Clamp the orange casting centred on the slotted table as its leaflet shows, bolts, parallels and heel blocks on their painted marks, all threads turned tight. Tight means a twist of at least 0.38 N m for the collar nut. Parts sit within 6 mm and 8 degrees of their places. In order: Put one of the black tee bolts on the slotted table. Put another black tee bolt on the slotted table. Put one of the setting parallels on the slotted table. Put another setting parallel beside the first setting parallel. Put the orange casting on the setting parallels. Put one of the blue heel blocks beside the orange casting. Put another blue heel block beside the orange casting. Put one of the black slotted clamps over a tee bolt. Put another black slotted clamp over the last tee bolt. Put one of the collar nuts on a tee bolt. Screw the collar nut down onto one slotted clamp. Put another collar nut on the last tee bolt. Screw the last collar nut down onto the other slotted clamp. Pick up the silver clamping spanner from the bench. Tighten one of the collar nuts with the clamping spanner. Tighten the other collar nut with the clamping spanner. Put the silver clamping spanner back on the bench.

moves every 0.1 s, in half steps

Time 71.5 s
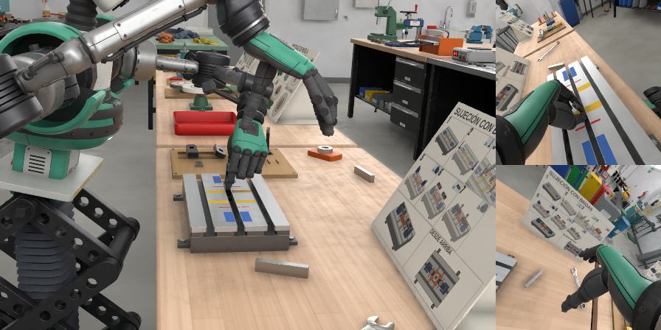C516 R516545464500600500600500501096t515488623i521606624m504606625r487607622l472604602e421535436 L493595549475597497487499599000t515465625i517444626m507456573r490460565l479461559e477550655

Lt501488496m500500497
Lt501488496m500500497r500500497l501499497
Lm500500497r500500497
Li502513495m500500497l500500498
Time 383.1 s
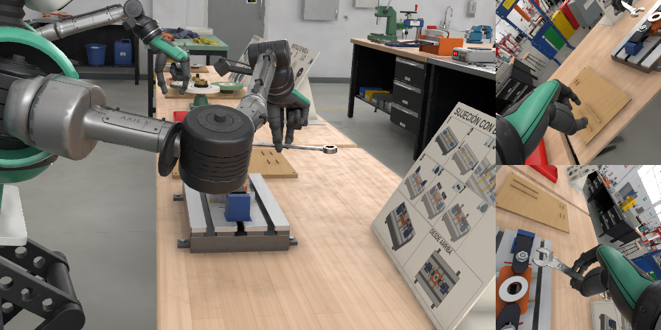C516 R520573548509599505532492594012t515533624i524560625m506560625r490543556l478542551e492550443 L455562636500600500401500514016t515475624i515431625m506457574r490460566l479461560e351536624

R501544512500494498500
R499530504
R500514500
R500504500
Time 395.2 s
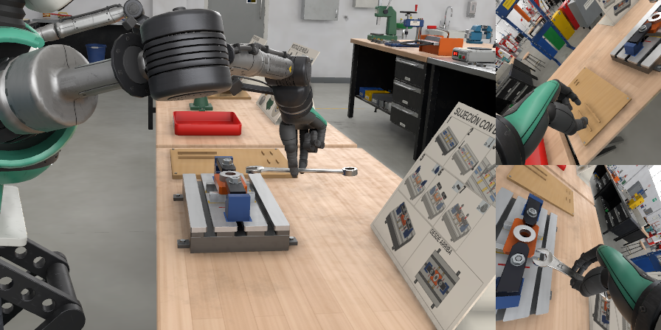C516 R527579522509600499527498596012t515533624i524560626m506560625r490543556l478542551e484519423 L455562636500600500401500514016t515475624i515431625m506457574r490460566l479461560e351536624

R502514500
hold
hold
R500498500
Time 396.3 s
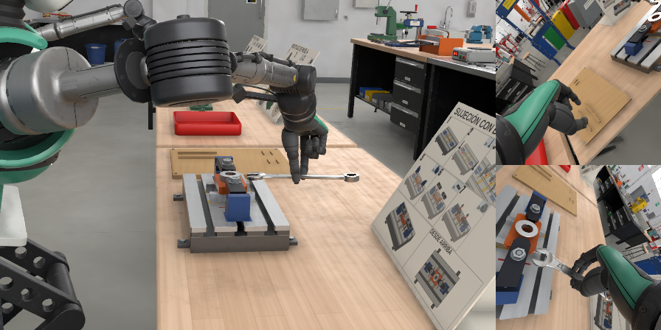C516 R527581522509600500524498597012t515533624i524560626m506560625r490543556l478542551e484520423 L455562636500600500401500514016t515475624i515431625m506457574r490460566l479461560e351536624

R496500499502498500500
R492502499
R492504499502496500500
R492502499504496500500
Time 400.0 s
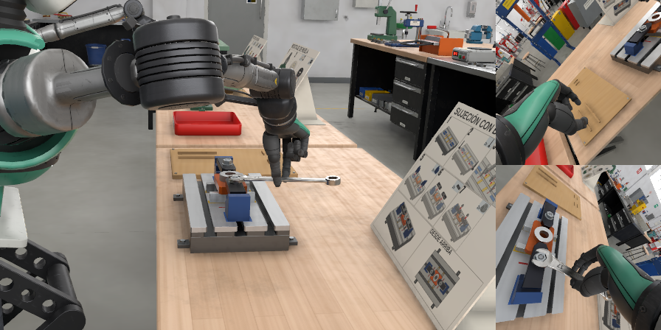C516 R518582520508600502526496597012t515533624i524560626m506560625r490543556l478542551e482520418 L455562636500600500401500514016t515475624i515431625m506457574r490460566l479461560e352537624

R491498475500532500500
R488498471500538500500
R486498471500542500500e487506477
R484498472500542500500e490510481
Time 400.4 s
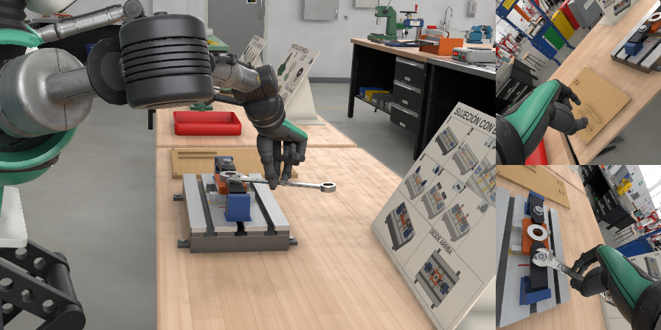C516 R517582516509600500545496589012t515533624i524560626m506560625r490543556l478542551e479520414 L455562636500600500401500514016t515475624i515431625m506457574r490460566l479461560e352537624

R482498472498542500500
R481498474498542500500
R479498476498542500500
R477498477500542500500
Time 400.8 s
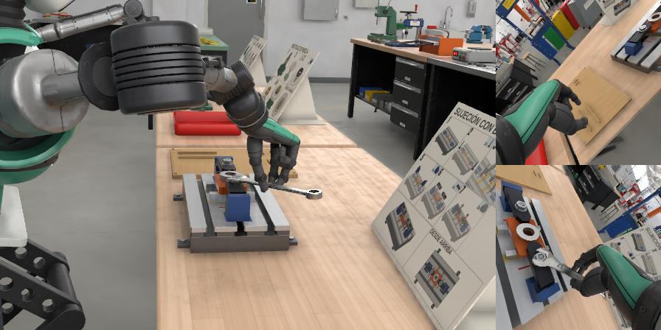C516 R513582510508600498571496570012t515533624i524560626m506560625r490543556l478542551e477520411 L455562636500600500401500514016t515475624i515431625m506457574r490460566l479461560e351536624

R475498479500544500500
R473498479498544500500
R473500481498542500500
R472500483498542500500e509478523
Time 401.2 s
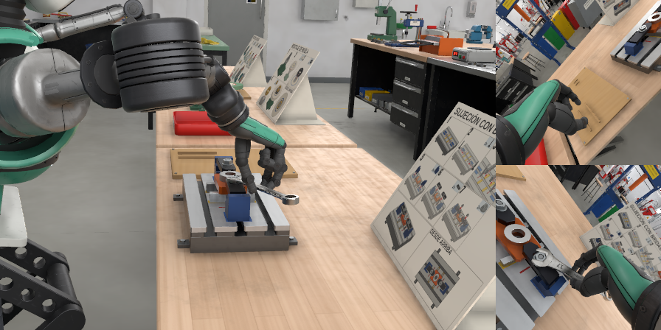C516 R509582507507600496587496549012t516533624i524560626m506560625r490543556l478542551e478520412 L455562636500600500401500514016t515475624i515431625m506457574r490460566l479461560e351536624

R470500486498542500500
R470498488498542500500
R469498490498542500500i498487495
R469498492498542500500
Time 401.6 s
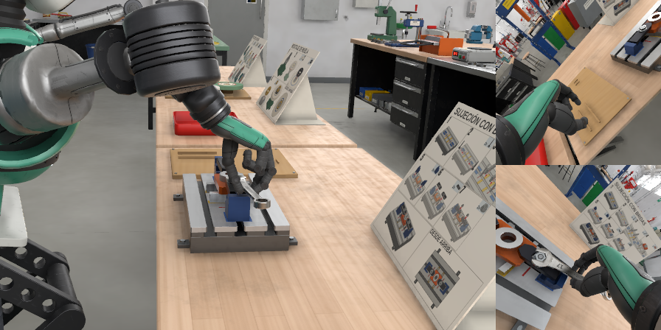C516 R503582504506600494597496522012t516533624i524560626m506560625r490543556l478542551e481515419 L455562636500600500401500514016t515475624i515431625m506457574r490460566l479461560e351536624

R467498494500542500500
R467498496500542500500
R466498498500542502500e511472555
R466498502498542502500e510468561
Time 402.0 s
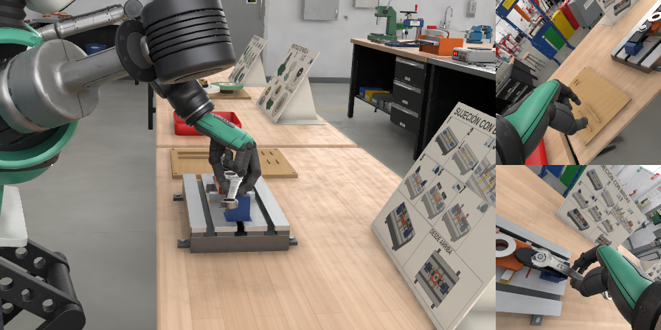C516 R496582503503600493599496489012t516533624i525560626m506561626r490543556l478542551e484512428 L455562636500600500401500514016t515475624i515431625m506457574r490460566l479461560e352536624

R466498504498542500500e510474561
R467500506498540500500e511486559
R468500506500538502500e508492551
R473498507500534502500e506492546
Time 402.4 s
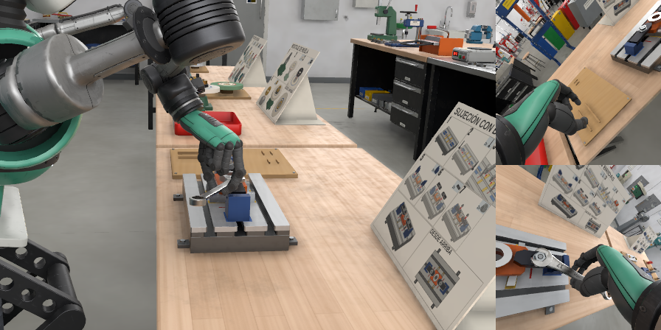C516 R491582504501600492593496462012t516533624i525560626m506561626r490543556l478542551e486508440 L455562636500600500401500514016t515475624i515431625m506457574r490460566l479461560e352536624

R477498507500528502500e501490540
R481498506500522502500e498488532
R484498504500514502500
R490498503500508500500
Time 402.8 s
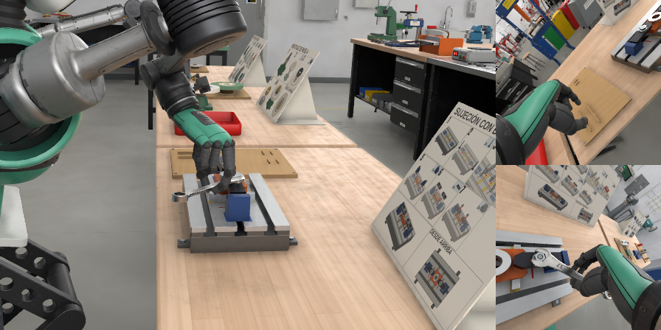C516 R487582506500600492585496448012t516533624i525560626m506561626r490543556l478542551e486506446 L455562636500600500401500514016t515475624i515431625m506457574r490460566l479461560e351536624

R492498501500504500500
R494498501500502502500
hold
hold
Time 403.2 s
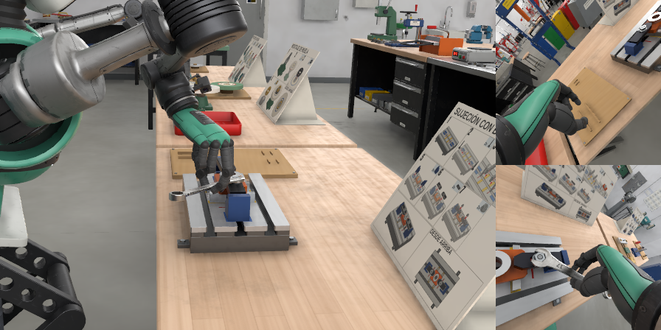C516 R487582506499600492584496446012t516533624i525560626m506561626r490543556l478542551e486506447 L455562636500600500401500514016t515475624i515431625m506457574r490460566l479461560e351536624

hold
R500500498500494502500
R501500496500490500500
R503498496500488500500
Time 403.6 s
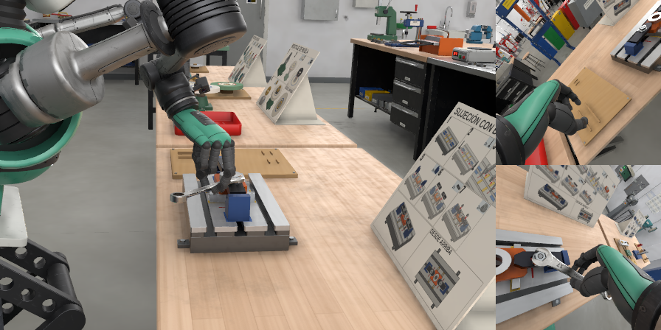C516 R487582505500600492586496450012t516533624i525560626m506561626r490543556l478542551e486506446 L455562636500600500401500514016t515475624i515431625m506457574r490460566l479461560e351536624

hold
R501498496500496502500
R501498494
R499498490
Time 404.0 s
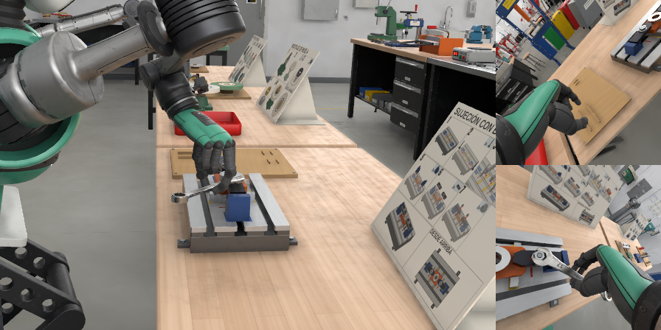C516 R488582505499600492588497452012t516533624i525560626m506560625r490543556l478542551e486506444 L455562636500600500401500514016t515475624i515431625m506457574r490460566l479461560e351536624

R496498486
R496498482
R495496478t502522492i496486495
R495492478
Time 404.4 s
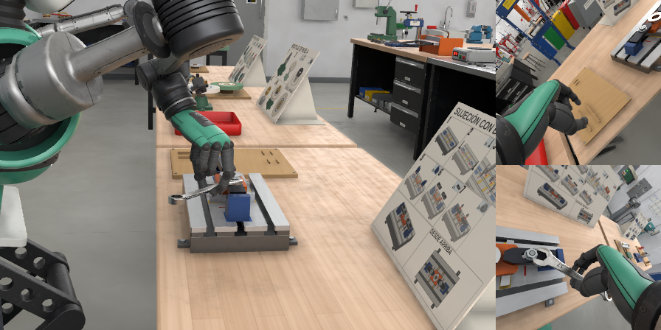C516 R487582502499600492588497452012t516533624i524560626m506560625r490543556l478542551e485507441 L455562636500600500401500514016t515475624i515431625m506457574r490460566l479461560e351536624

R496488480
R496486486
R497488490
R500492496
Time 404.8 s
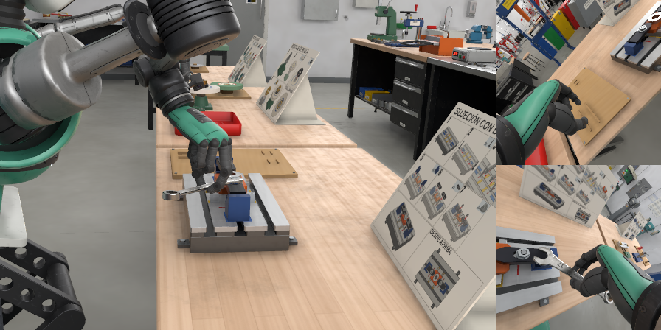C516 R486580498499600492588497452012t516533624i522560626m506560625r490543556l478542551e484506437 L455562636500600500401500514016t515475624i515431625m506457574r490460566l479461560e351536624

R500496498
hold
hold
R500488498
R503476494
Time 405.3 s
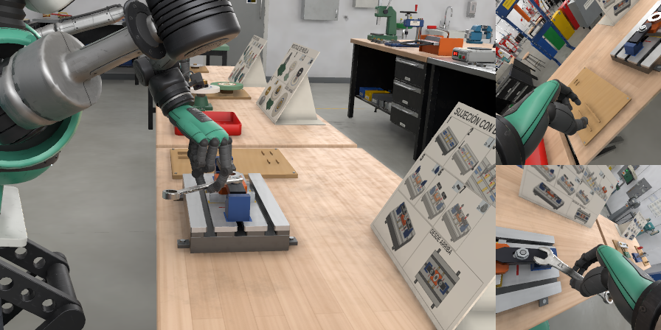C516 R486579498499600492588497452012t516533624i522560626m506560625r490543556l478542551e484506436 L455562636500600500401500514016t515475624i515431625m506457574r490460566l479461560e351536624

R517470476502504500500e485494458
R535472453504508498500e478502432
R551480427506512497500
R562490412506514499500
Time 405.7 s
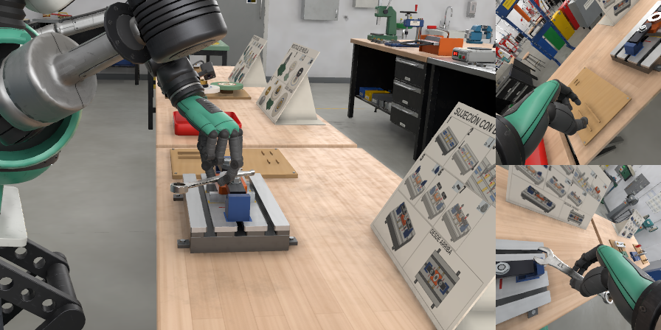C516 R492574490500600494585497448012t516533624i522560626m506559625r490543556l478542551e480507424 L455562636500600500401500514016t515475624i515431625m506457574r490460566l479461560e351536624

R567498405506514499500
R567500405504514498500t501522492i499487495
R567500405504516498500e449558412
R567498405506516497500
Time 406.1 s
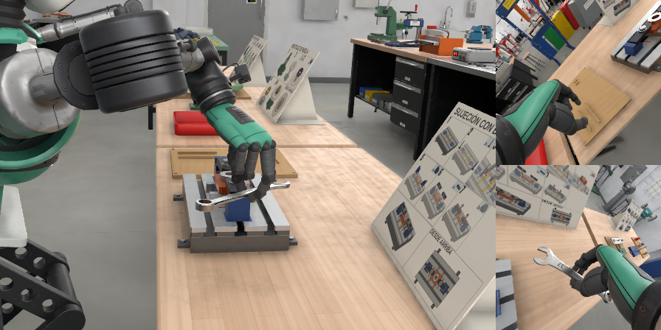C516 R504574473500600498581499441012t516533624i523560626m506559625r490543556l478542551e471519404 L455562636500600500401500514016t515475624i515431625m506457574r490460566l479461560e351536624

R567498405506516497500
R569498403504516498500
R569500403504516498500
R569500405506516497500
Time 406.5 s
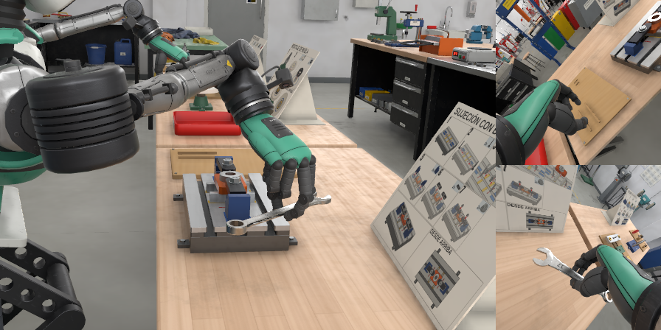C516 R519574452500600503573502432012t515532624i523560625m506560625r490543556l478542551e461532393 L455562636500600500401500514016t515475624i515431625m506457574r490460566l479461560e351536624

R567500405506516497500
R567502407504516498500
R562516414504514498500
R555536425504512498500
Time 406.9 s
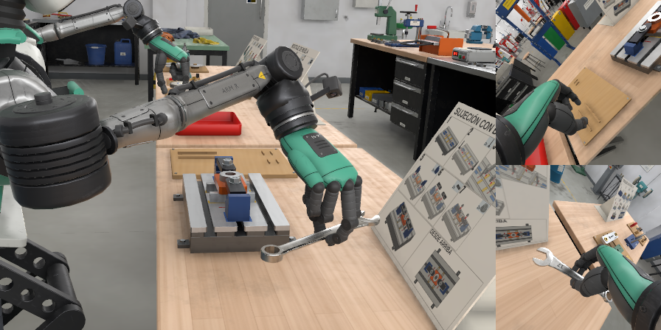C516 R532575434501600507565504424012t515532624i523560625m506560625r490543556l478542551e455538389 L455562636500600500401500514016t515475624i515431625m506457574r490460566l479461560e351536624

R538562447501510496500
R521580471
R509590491500502498500
R504588498
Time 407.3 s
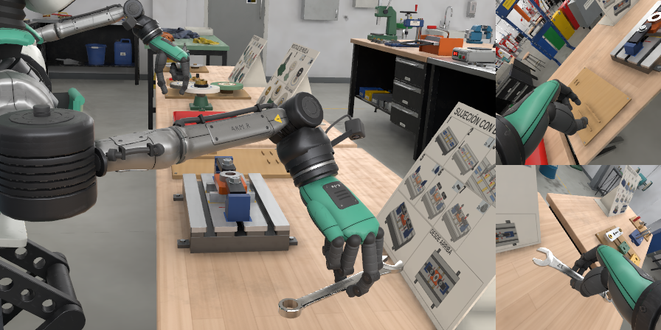C516 R537590426503600508562504422012t515532624i523560625m506560625r490543556l478542551e453541388 L455562636500600500401500514016t515475624i515431625m506457574r490460566l479461560e352536624

R500576502
R498560500
R498538500
R500522500
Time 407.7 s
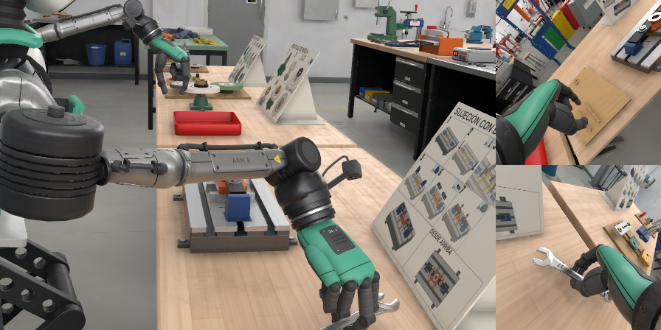C516 R537603426503600508562504422012t515532624i523560625m506560625r490543556l478542551e454541389 L455562636500600500401500514016t515475624i515431625m506457574r490460566l479461560e352536624

R500508502
R500504502
hold
hold
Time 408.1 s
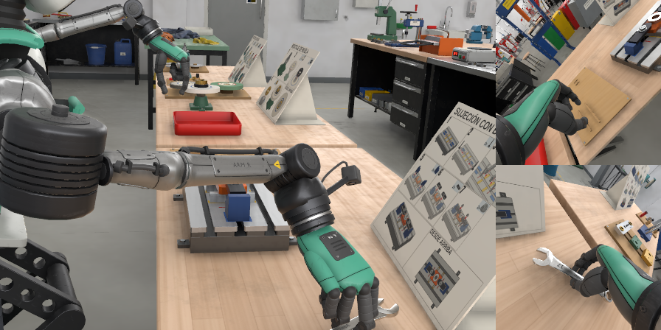C516 R537605427503600508562504422012t515532624i523560625m506560625r490543556l478542551e455541389 L455562636500600500401500514016t515475624i515431625m506457574r490460566l479461560e352536624

hold
hold
hold
R500496498
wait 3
R498500500
R494502499500502500500
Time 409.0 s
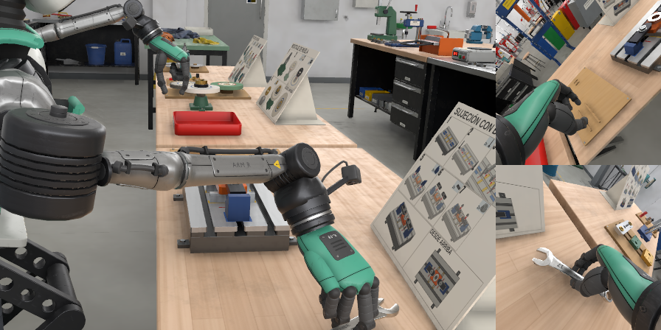C516 R537605426503600508562504422012t515532624i523560625m506560625r490543556l478542551e455541389 L455562636500600500401500514016t515475624i515431625m506457574r490460566l479461560e352536624

R492506497
R496508497
R498510498
R500510500
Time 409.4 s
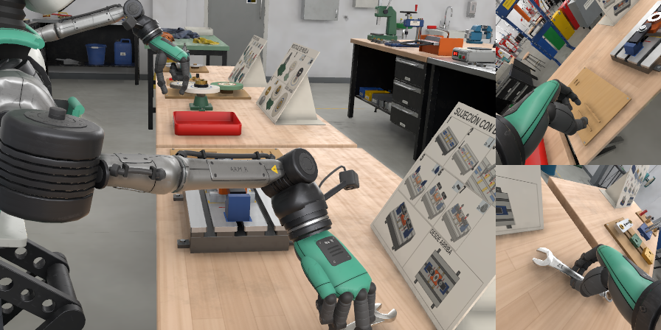C516 R536607426503600508561504421012t515532624i523560625m506560625r490543556l478542551e454541389 L455562636500600500401500514016t515475624i515431625m506457574r490460566l479461560e352536624

R500510500
R500506500
hold
R498500500
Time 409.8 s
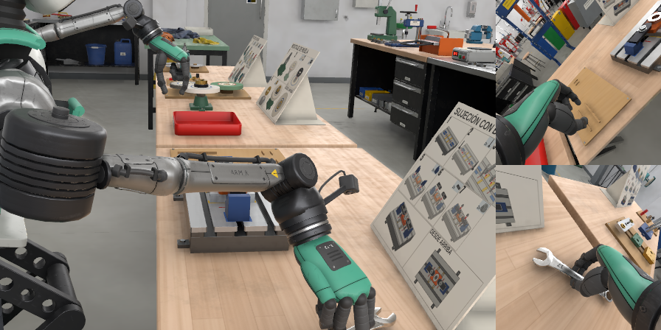C516 R536608426503600508561504421012t515532624i523560625m506560625r490543556l478542551e454541389 L455562636500600500401500514016t515475624i515431625m506457574r490460566l479461560e352536624

R500502500
R500502500
R500502500t501523492m500490496
hold
